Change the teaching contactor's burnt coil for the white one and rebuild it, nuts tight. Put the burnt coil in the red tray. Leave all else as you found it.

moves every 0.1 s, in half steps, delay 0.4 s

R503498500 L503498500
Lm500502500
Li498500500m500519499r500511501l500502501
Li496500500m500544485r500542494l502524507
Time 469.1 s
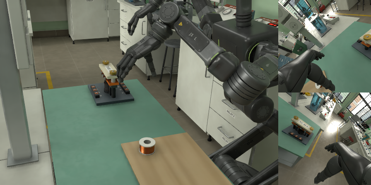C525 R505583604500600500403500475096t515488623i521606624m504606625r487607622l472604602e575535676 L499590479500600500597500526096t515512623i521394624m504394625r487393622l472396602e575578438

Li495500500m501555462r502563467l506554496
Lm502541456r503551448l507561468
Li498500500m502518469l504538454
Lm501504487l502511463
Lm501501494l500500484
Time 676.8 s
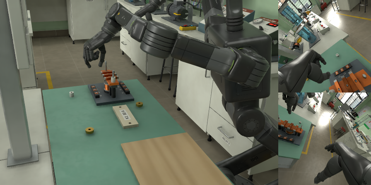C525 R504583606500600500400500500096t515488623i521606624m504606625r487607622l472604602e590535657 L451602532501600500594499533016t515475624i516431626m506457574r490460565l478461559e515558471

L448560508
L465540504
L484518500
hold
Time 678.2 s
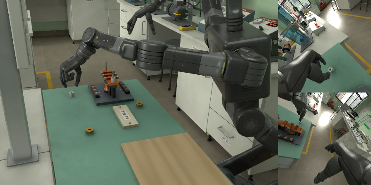C525 R504583606500600500400500500096t515488623i521606624m504606625r487607622l472604602e590535657 L430623535500600500594500533016t515475624i516431626m506457574r490460566l478461559e511574488

L501540498t500497500i499504500
L501534498t500495500i500506500e499530502
L501518498t500495500i500506500e499524502
L503508497t500495500i501507500
L503500497t500496500i501507500
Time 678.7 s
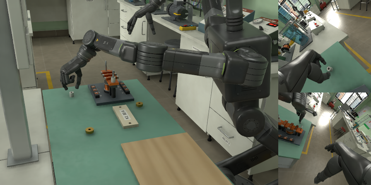C525 R504583606500600500400500500096t515488623i521606624m504606625r487607622l472604602e590535657 L430627535500600500594500533016t515475624i516431626m506457574r490460566l478461559e511577488

Lt500496500i501507500
Lt500499500i500503499
Lt501494498i501507497m500500499r500500499
Lt501488496i501511495m500500497r500500497l501500498
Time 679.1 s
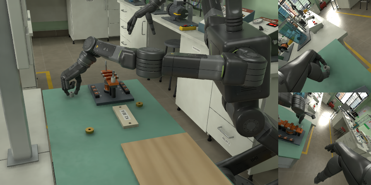C525 R504583606500600500400500500096t515488623i521606624m504606625r487607622l472604602e590535657 L430633535500600500594500533008t515470624i516438626m506457574r490460566l478461559e511581488

Lt501486495i502513495
Li502512496m500500497r500500497l501499497
Lt501487496m500500497r500500497
L504488498m500500497l501500498
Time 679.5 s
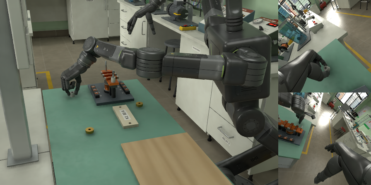C525 R504583606500600500400500500096t515488623i521606624m504606625r487607622l472604602e590535657 L430633535500600500594500533006t515470625i516441626m506457574r490460565l478461559e511581487

L504474498i502513496m500500497r500500497l500500498
L512454505
L527432515m500500497r500499497l500500498
L540414524
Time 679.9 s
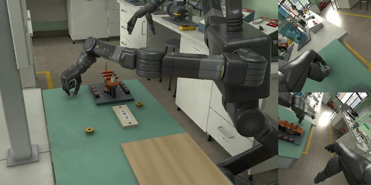C525 R504583606500600500400500500096t515488623i521606624m504606625r487607622l472604602e590535657 L430633535500600500594500533004t515468624i516441625m506457570r490460562l479460556e511581487

L549408529i502513495m500500497r500499498l500499498
L555410532e508448507
L553412533e512446511
L561422537m500499498r500499499l500499499
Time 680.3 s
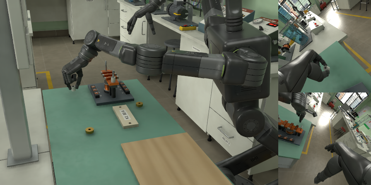C525 R504583606500600500400500500096t515488623i521606624m504606625r487607622l472604602e590535657 L433622537500600500594500533004t515468624i516442626m506456566r490459558l479460554e511574486

L573438545
L581460550
L583482551r499499499
L570498545
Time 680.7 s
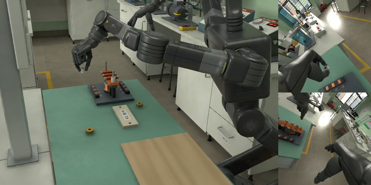C525 R504583606500600500400500500096t515488623i521606624m504606625r487607622l472604602e590535657 L443606544500600500594500533004t515468624i516442625m506456564r490459557l478459552e513566487

L547506528e503496518
L524506513e502498510
Le502496507
hold
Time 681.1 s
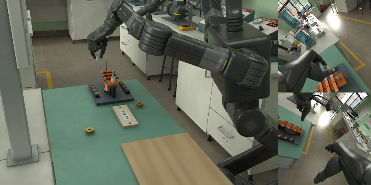C525 R504583606500600500400500500096t515488623i521606624m504606625r487607622l472604602e590535657 L458597554500600500594500533005t515468624i516442625m507455563r490458556l478458551e514560490

L503498497
hold
hold
hold
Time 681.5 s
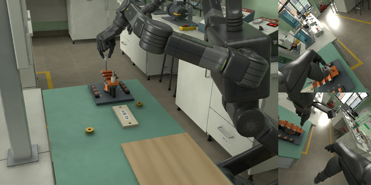C525 R504583606500600500400500500096t515488623i521606624m504606625r487607622l472604602e590535657 L465598558500600500594500533005t515468624i516442625m507455563r489457556l478458551e515560492

L501500498
L498502499
L498506499
L500508497
L501508498
L501508498
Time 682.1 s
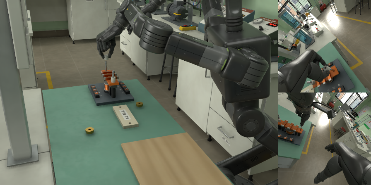C525 R504583606500600500400500500096t515488623i521606624m504606625r487607622l472604602e590535657 L465599558500600500594500533005t515468624i516442625m507455563r489457556l478458551e515560492

L503510500
L503510497
L503508497
L503508497
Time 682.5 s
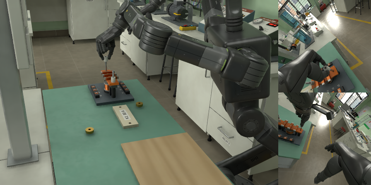C525 R504583606500600500400500500096t515488623i521606624m504606625r487607622l472604602e590535657 L464600558500600500594500533005t515468624i516442625m507455563r489457556l478458551e514561492

L501508498
L501510498
hold
L503502497
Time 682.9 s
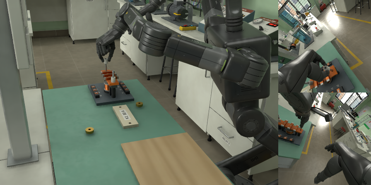C525 R504583606500600500400500500096t515488623i521606624m504606625r487607622l472604602e590535657 L464603558500600500594500533005t515468624i516442625m507455563r489457556l478458551e514562491

hold
hold
hold
L503512500
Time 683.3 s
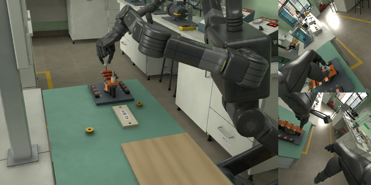C525 R504583606500600500400500500096t515488623i521606624m504606625r487607622l472604602e590535657 L464605558500600500594500533005t515468624i516442625m507455563r489457556l478458551e514563491

L503526500
L504532498
L503526497
L503514497
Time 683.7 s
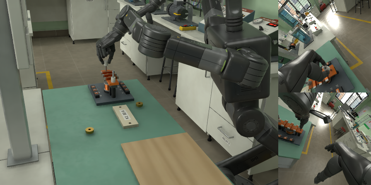C525 R504583606500600500400500500096t515488623i521606624m504606625r487607622l472604602e590535657 L464605558500600500594500533005t515468624i516442625m507455563r489457556l478458551e514563491

hold
hold
hold
hold
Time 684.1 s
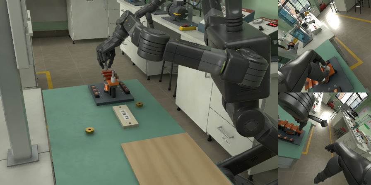C525 R504583606500600500400500500096t515488623i521606624m504606625r487607622l472604602e590535657 L464611558500600500594500533005t515468624i516442625m507455563r489457556l478458551e513567491

Lt501494498i501507498
L501500498t500499500i500500501
Lt500501500i500499500
Lt500502500i500499499
Lt500502500i500498499
L501496498t500503500i499497500
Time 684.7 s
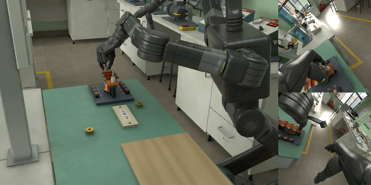C525 R504583606500600500400500500096t515488623i521606624m504606625r487607622l472604602e590535657 L464612558500600500594500533005t515468624i516441626m507455563r489457556l478458551e513567491

L503482497t500506500i499492500m500501504r500500503l501502502
L503466497t500502500i499496500r500501504l500501503
L506440490t500506500i500492500m500501508r500502507l501502505
L511424478t500510500i500489500m500500505l500501503e510454485
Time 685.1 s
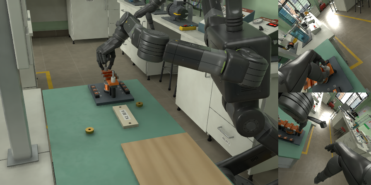C525 R504583606500600500400500500096t515488623i521606624m504606625r487607622l472604602e590535657 L464612558500600500594500533009t515471624i516439625m507455562r489457556l478458551e513567491

L520442446t500516500i500485500r500500504l500500502e511444448
L531472416t500517500i500484500m500500502r500500502l500500502e507462413
L537492400t500511500m500500504r500500502e504484400
L537496400e510492397
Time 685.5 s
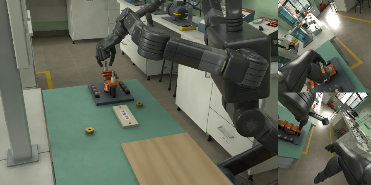C525 R504583606500600500400500500096t515488623i521606624m504606625r487607622l472604602e590535657 L465603557500600500594500533017t515476624i515431626m507457569r490459561l478460555e514561489

L538500398r500500502l501500501
L538500401l501500501
L537500402
L537510402l500501501
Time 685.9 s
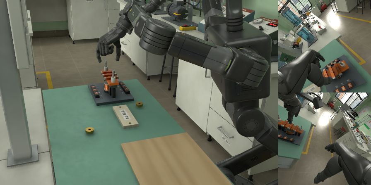C525 R504583606500600500400500500096t515488623i521606624m504606625r487607622l472604602e590535657 L471598540499600500594500533043t515493624i515413626m507457573r490459565l478460558e516556469

L535530408498500499500e533516410
L531550416
L527568426
L525578434l501500500
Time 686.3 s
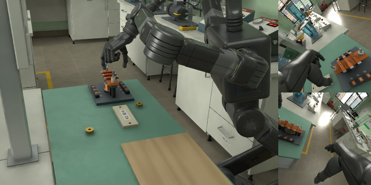C525 R504583606500600500400500500096t515488623i521606624m504606625r487607622l472604602e590535657 L477598522499600500594500533045t515494624i515413626m507456574r490459566l479460559e519557453

L523578440
L522572445
L517552459
L511532472e518514476
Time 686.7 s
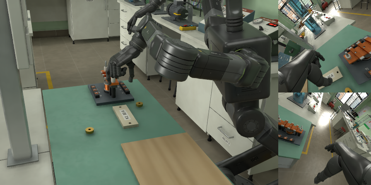C525 R504583606500600500400500500096t515488623i521606624m504606625r487607622l472604602e590536657 L484610503500600500594500533045t515494624i515413626m507456574r490459566l478461559e527565432

L506514487e511500488
L504504495e504498495
hold
hold
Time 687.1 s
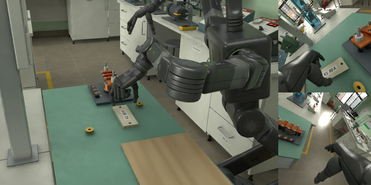C525 R504583606500600500400500500096t515488623i521606624m504606625r487607622l472604602e590536657 L488623494500600500594500533045t515494624i515413626m507456574r490459566l479461559e532572425

hold
hold
hold
hold
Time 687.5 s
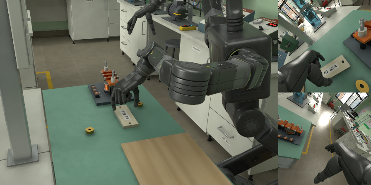C525 R504583606500600500400500500096t515488623i521606624m504606625r487607622l472604602e589535657 L489625492500600500594500533045t515494624i515413626m507456574r490459566l479461559e533572424

L502498501
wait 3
L503514500
L503530500
L503540500
L501536498500502503500t500497500i500502500
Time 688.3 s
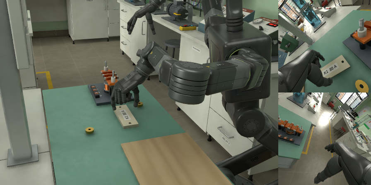C525 R504583606500600500400500500096t515488623i521606624m504606625r487607622l472604602e590535657 L488625492500600500594500533045t515494624i515413626m507456574r490459566l479461559e533572424

L501524498t500491500i500507500
L501510498500500500500t500488500i500511500
Lt500490500i500511500
L503498500t500496500i500503500r500500499
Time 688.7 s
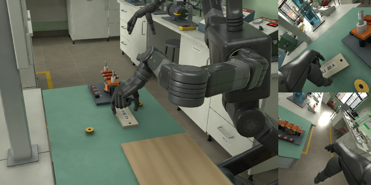C525 R504583606500600500400500500096t515488623i521606624m504606625r487607622l472604602e590535657 L489631492500600500594500533045t515494624i515413626m507456574r490459566l479461559e532575424

Lt501489499i501509499m500500497r500500497l500499498
Lt502482497i502517497l501500497
Lm500500497r500500497l501500497
Lt501480497i502520497m500500497r500500497l501500498
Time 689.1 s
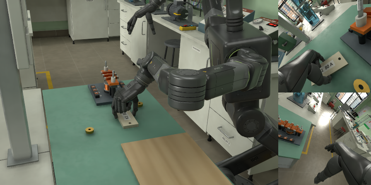C525 R504583606500600500400500500096t515488623i521606624m504606625r487607622l472604602e590535657 L488634492500600500595501533034t514487624i515419626m507456574r490459566l479461559e532577424

Lm500500497l501500498
Lm500500497r500500497l500500498
Lm500500497l500500498
L501490498
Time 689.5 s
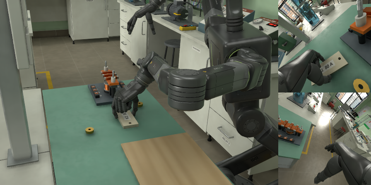C525 R504583606500600500400500500096t515488623i521606624m504606625r487607622l472604602e590535657 L489634492500600500595500533032t515485624i515420625m507456571r490459563l479461556e532577424

L500478500m500500497r500499497l500499498
L499454504
L498426511e498460509
L497406516m500499498r500499498l500499499e497446516
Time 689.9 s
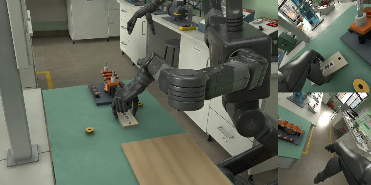C525 R504583606500600500400500500096t515488623i521606624m504606625r487607622l472604602e590535657 L489634492500600500595500533032t515485624i515420625m507456567r490460560l479461554e532577424

L494396519
L492400525
L488402535
L484422552
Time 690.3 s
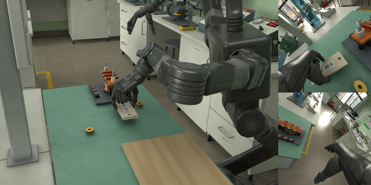C525 R504583606500600500400500500096t515488623i521606624m504606625r487607622l472604602e590535657 L488623494500600500595501533032t515485624i515420625m507456565r490459557l478460552e532573425

L475448574e462460571
L471474589
L467488596
L467496596
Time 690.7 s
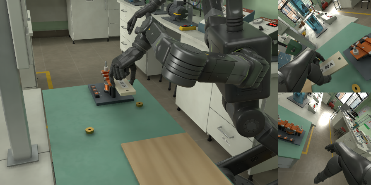C525 R504583606500600500400500500096t515488623i521606624m504606625r487607622l472604602e590535657 L485601502500600500595500533033t515485624i515420625m507455563r490458556l478459551e528560433

L467498596
L468498594e476494598
L471498589e485492590
L475498574
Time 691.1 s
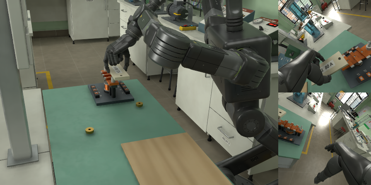C525 R504583606500600500400500500096t515488623i521606624m504606625r487607622l472604602e590535657 L479598519500600499595500533033t515485624i515420625m507455563r490458556l478459551e521556448

L483504547
L492504522
hold
hold
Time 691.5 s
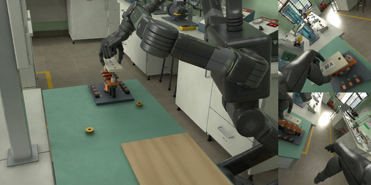C525 R504583606500600500400500500096t515488623i521606624m504606625r487607622l472604602e590535657 L472598539500600499595500532033t515485624i515420625m507455563r490458556l478459551e516555468

L503498497502500501500
hold
hold
L501496498
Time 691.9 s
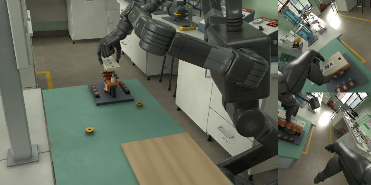C525 R504583606500600500400500500096t515488623i521606624m504606625r487607622l472604602e590535657 L470599544500600499595500533033t515485624i515420625m507455563r490458556l478459551e515556475

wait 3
L503500500
L503506500
L501510498
L501510498
L503508497
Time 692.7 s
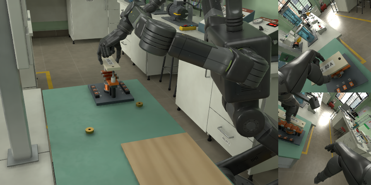C525 R504583606500600500400500500096t515488623i521606624m504606625r487607622l472604602e590535657 L470600544499600500595501533033t515485624i515420625m507455563r490458556l478459551e515556475

L503506497
hold
L501498498t503481497r500499499l500499499
hold
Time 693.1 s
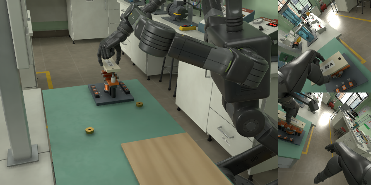C525 R504583606500600500400500500096t515488623i521606624m504606625r487607622l472604602e590535657 L470602544499600500595501533033t515485624i515420625m507455563r490458556l478459551e515557475

hold
L503508497
L503518497
L501522498
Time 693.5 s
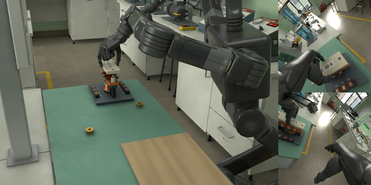C525 R504583606500600500400500500096t515488623i521606624m504606625r487607622l472604602e590535657 L470603544499600500595501533033t515485624i515420625m507455563r490458556l478458551e514558475

L501518498
L503510500
Lt501480497
hold
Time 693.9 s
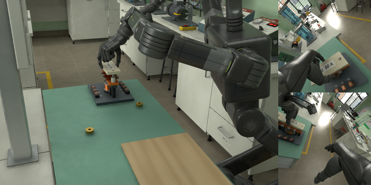C525 R504583606500600500400500500096t515488623i521606624m504606625r487607622l472604602e590535657 L470606544500600500595501533033t516485624i515420625m507455563r490457555l478458550e514560475

hold
hold
L503498497t501490499i501510499
Lt501500500i500501500
L501498498t500501500i500499500
